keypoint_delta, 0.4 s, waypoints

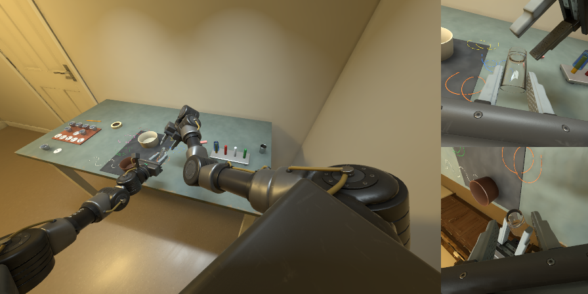R -276 532 556, -62 76 -18, 76 64 8, 49. L -304 567 511, 29 23 93, 95 -1 -30, 35. Camera 685, 0 70 71, 100 0 0

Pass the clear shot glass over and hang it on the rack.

R480524494503504501496498501 L500500500491500502510500497
